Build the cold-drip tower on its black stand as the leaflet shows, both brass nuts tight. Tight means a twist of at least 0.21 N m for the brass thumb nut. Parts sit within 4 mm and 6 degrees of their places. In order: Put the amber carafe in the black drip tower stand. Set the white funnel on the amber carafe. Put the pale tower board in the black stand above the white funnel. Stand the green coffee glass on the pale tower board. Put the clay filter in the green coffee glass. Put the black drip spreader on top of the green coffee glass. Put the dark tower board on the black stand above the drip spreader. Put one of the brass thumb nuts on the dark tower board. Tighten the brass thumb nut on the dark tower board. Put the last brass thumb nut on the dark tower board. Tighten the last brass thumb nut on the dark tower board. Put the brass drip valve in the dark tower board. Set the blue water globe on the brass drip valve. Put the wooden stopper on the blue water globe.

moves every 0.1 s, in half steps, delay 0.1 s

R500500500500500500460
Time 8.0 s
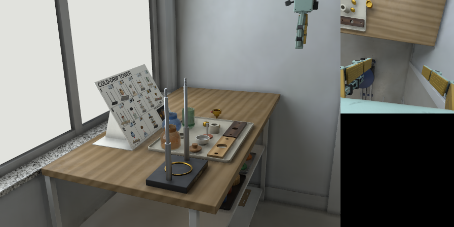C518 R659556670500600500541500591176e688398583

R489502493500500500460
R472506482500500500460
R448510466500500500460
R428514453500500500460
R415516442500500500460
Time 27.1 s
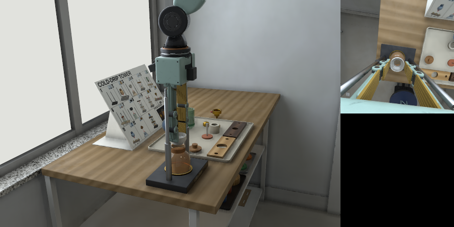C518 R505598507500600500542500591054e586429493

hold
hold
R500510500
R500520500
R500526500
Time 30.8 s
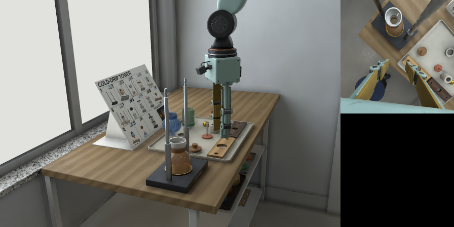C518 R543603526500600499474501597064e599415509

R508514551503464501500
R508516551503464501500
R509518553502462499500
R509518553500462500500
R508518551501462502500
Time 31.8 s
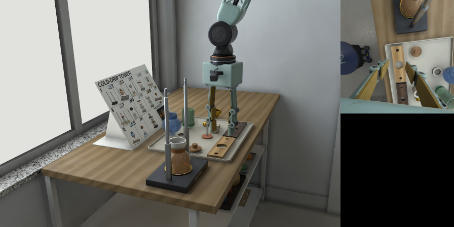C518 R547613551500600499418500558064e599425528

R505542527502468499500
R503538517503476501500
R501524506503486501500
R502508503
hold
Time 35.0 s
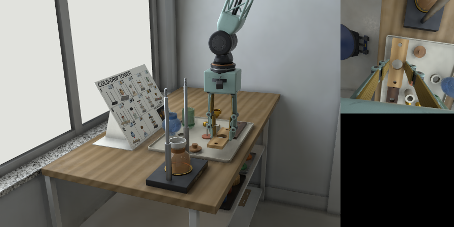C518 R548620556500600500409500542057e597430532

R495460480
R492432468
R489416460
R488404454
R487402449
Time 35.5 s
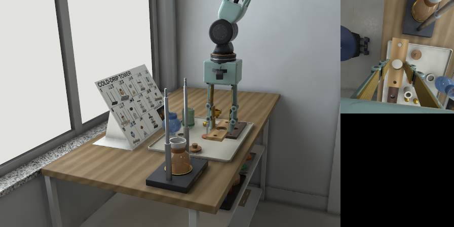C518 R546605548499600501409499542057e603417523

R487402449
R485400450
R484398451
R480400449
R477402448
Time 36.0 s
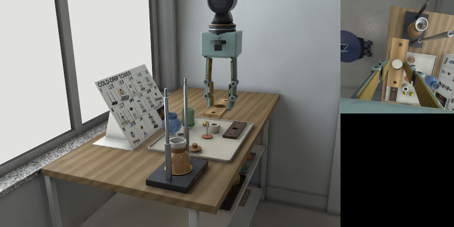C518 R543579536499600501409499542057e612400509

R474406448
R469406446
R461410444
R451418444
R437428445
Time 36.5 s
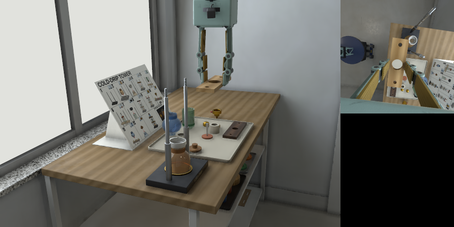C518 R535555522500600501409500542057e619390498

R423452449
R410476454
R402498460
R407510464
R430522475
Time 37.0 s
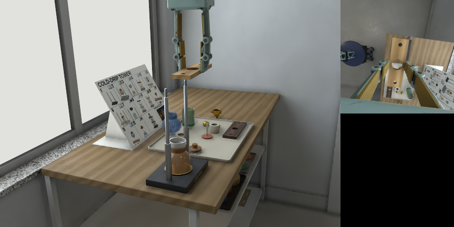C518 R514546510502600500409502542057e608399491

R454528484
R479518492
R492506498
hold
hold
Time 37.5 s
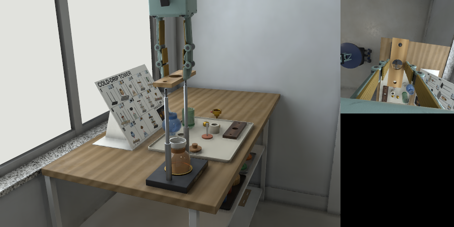C518 R505550507501600500409500542057e604403490

R500512500
R500524500
R498532501
R500532500
R500530500
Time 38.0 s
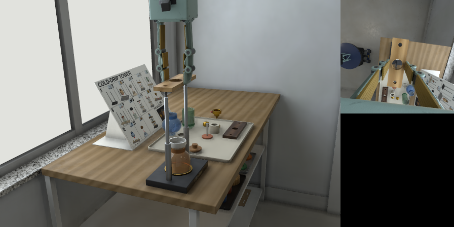C518 R505555507501600500409501542057e602406491

R500532500
R500540500
R500552500
R500570500
R500582500
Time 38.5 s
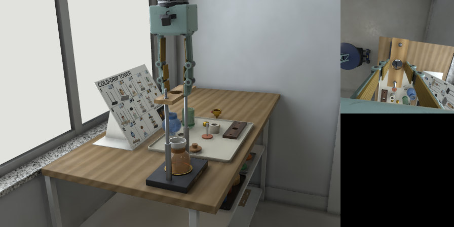C518 R505566507501600500409501542057e597412491

R500588500
R500586500
R500580500
R500572500
R502556499
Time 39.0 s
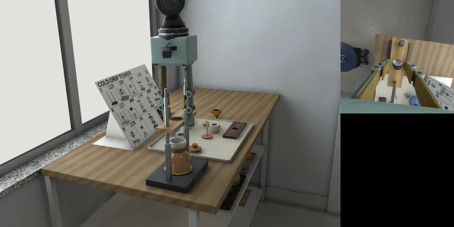C518 R505586507501600500409501542057e590422493

R500536500
R502516499
hold
hold
R500502500500500500514
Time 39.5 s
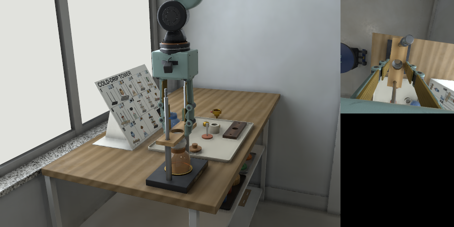C518 R505594507500600500409500542057e587426493

hold
hold
hold
hold
hold
R500480500
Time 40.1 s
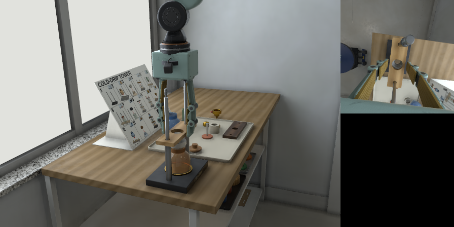C518 R505595507500600500409500542072e587427493

R497462502500502500500
R479456511500504500500
R459470521500508500500
R439488538499510498500
R432498554500514500500
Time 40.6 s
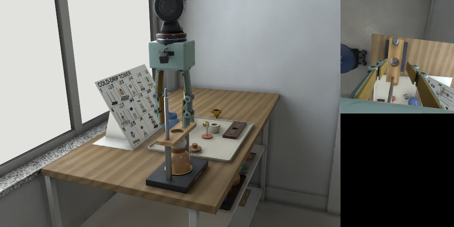C518 R500587510500600500411500546072e587427495

R442508576500516500500
R464510593501518502500
R488510606500520504500
R505512610500522504500
R518510609502522503500
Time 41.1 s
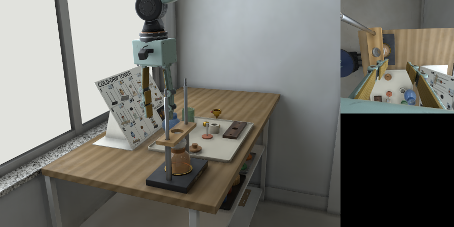C518 R490588529502600500418501557072e584438505

R527510608501522502500
R534512604501522502500
R537512604501524502500
R538512603503524501500
R538510603503524501500
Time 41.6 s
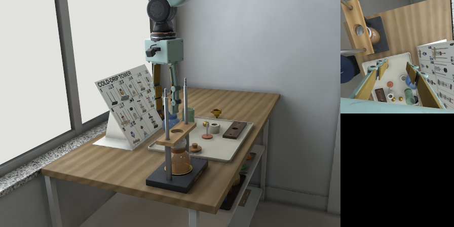C518 R498591559500600499434501575072e589440526

R538510603503522501500
R537510602502522499500
R538510603502522499500
R537512604502522499500
R537512604503520501500
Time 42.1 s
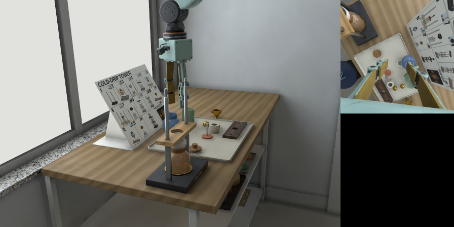C518 R508594586500600499450501587072e595444542

R536516600503518501500
R535520598503516501500
R533522590503514501500
R526526569502510499500
R516524544503506501500
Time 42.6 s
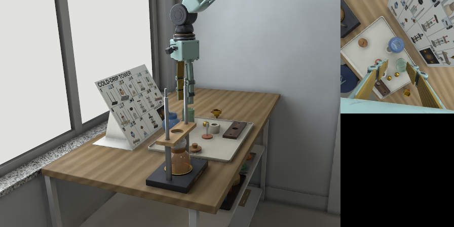C518 R517598609500600499463501593072e600450554

R507516522
hold
hold
R499498498502500499500
hold
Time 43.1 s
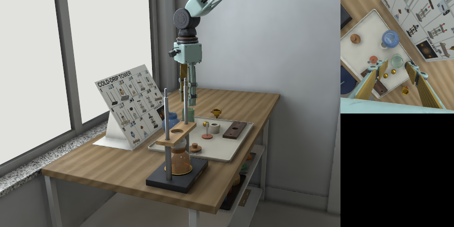C518 R519601615500600500465500594072e601453558

hold
R500514500
R500528500
R500540500
R500540500
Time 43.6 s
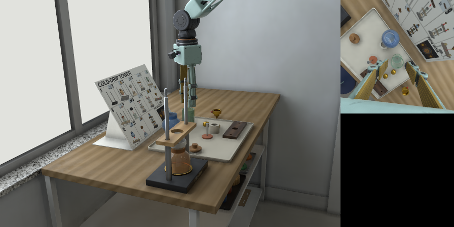C518 R519604615500600500465500594072e600455558

R500534500
R500530500
R500516500
hold
hold
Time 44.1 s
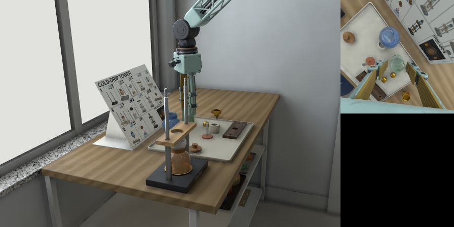C518 R519612615500600500465500594072e598461559

hold
R500500500500500500477
hold
hold
hold
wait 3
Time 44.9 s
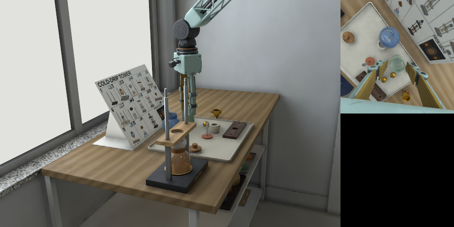C518 R519612615500600500465500594072e598460559

hold
hold
hold
R500490500500500500493
R500470500
R500454500500500500504
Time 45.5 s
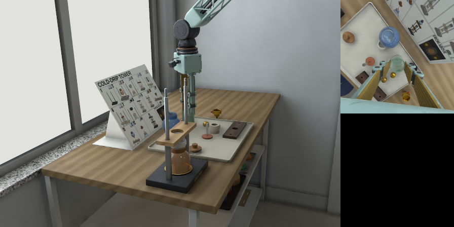C518 R519611615500600500465500594053e599458559

R500448500
R500462500
hold
R500496500
hold
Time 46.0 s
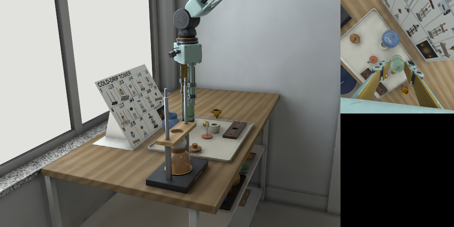C518 R519602615500600500465500594053e600454558

hold
hold
hold
R499480498
R499458494
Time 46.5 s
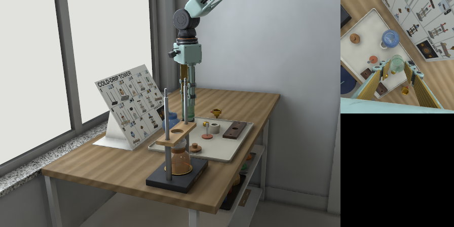C518 R519601615500600500465500594053e601453558

R496428482
R488416465
R481412443
R474420429
R470436415
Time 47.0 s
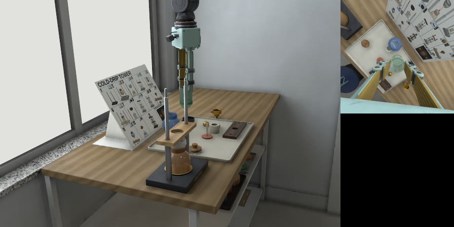C518 R516583606499600501465499594053e603441551

R468448407
R465458402
R465466399
R465470399
R466474396
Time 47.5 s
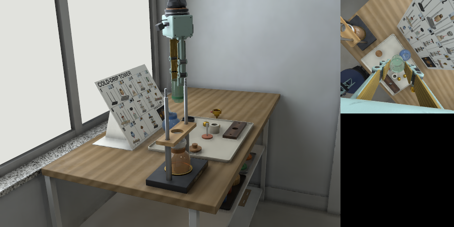C518 R506570579500600501465499594053e599428532

R467476394
R468474395
R472474395
R477478394
R483480390
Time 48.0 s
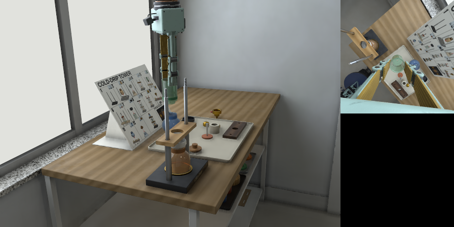C518 R499564551500600501465499594053e596422516

R491480390
R500484390
R510490390
R522496392
R533506397
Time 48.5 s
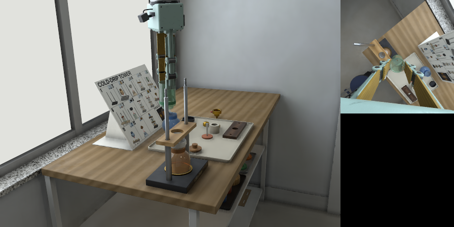C518 R499561523499600501465499594053e597414500

R534524411
R528540428
R517548456
R509544480
R502528496
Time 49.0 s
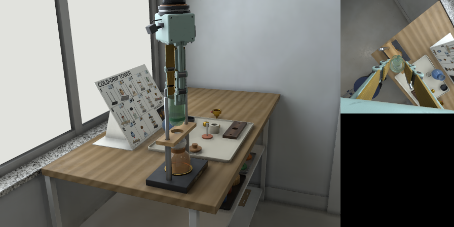C518 R505570507500600501465499594053e597413491

R500512500
hold
hold
R500510500
R500522500
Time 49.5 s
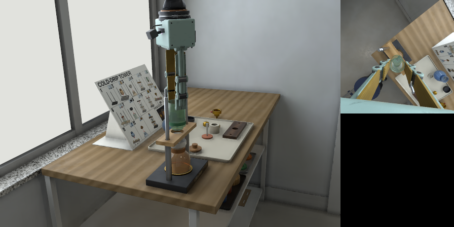C518 R505572507500600500465500594053e596414492

R500528500
R500522500
R502512499
hold
hold
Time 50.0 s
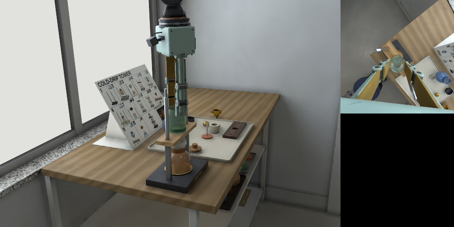C518 R505577507500600500465500594053e594416492

R500502500500500500514
hold
hold
hold
hold
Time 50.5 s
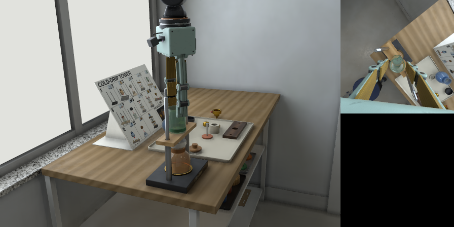C518 R505577507500600500465500594068e594416492

hold
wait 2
R500480500
R499458503
R495434508501502497500
R490426518502502492500
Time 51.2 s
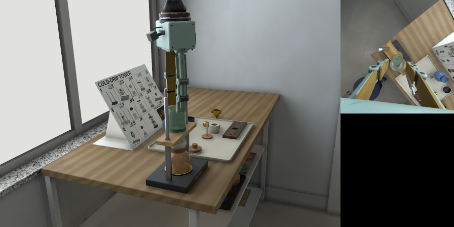C518 R505570507500600500466500594068e597412492

R478440537503504489500
R466462559504504488500
R454486581504506488500
R447500592505506485500
R451508599505506485500
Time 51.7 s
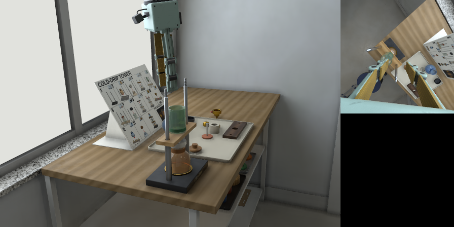C518 R496560523510599503470501595068e591423499

R459514601507506484500
R485524601507508484500
R510536600507508484500
R538548594508506483500
R554552587508506483500
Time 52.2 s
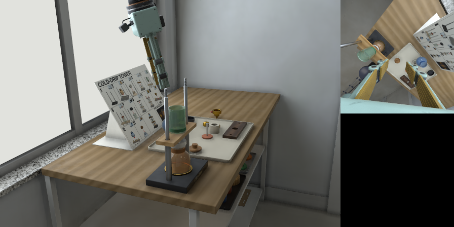C518 R495566548525597504476502597068e581448513

R565554577508508483500
R572554573507508481500
R575554567507508481500
R577556563506506480500
R579556562504506481500
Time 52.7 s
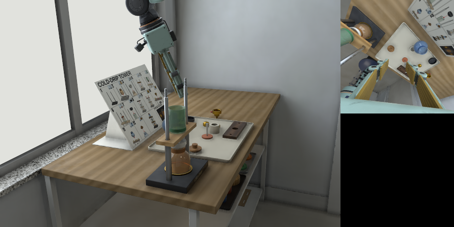C518 R513580566540591506483501599068e581457523

R577558560504506481500
R575564559506506482500
R570566555504506483500
R565572551502506485500
R555576543502504487500
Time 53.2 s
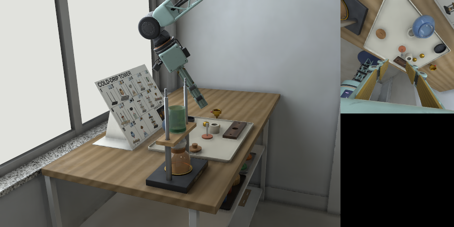C518 R532596581553585505489501599068e582469535

R536566527504502491500
R518550514503500493500
R505528504
hold
hold
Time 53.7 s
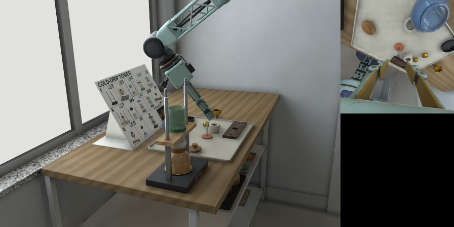C518 R537608585558582505491501600068e581479538

hold
R500516500501500502460
R500530500
R500538500
R500530500
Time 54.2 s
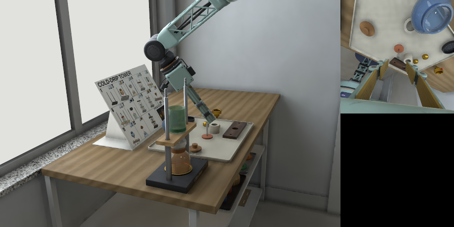C518 R537612585557582505491500600068e580482538

R500518500
hold
R500500500
R500500500500500500500
hold
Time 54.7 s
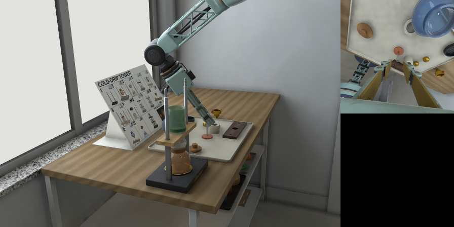C518 R537615585557582505491500600038e580483538

hold
hold
R500498500500500500480
hold
R500500500
hold
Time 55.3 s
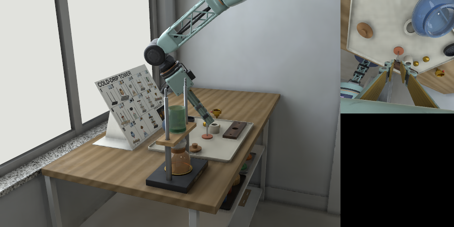C518 R537614585557582505491500600012e580484538

hold
hold
R500498500500500500495
R500482500
R500462500
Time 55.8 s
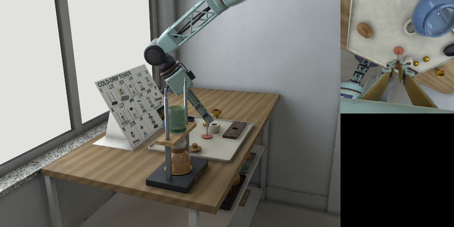C518 R537614585557582505491500600011e580483538

R500450500
R500454500
R500470500
hold
hold
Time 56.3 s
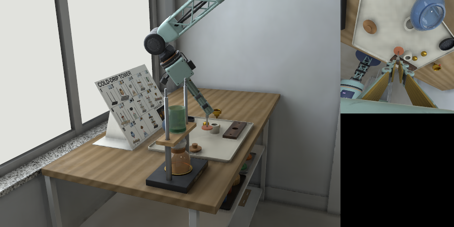C518 R537604585557582505491500600011e581475537

hold
R499486484500504500500
R501472464500508500500
R501450441500512500500
R503438425500518500500
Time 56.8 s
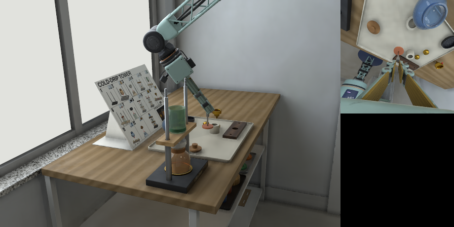C518 R537601580557582504494499600011e581473536

R504428415499524498500
R504426412496528498500
R503428411494530499500
R503428411494532499500
R501426410496534498500
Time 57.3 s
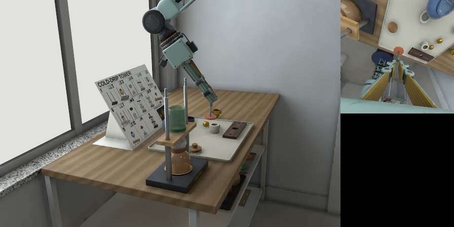C518 R538581556556583492518498598011e585450526

R498426409496536498500
R495428409494536499500
R491428409494536499500
R483430409494536499500
R477434410494536499500
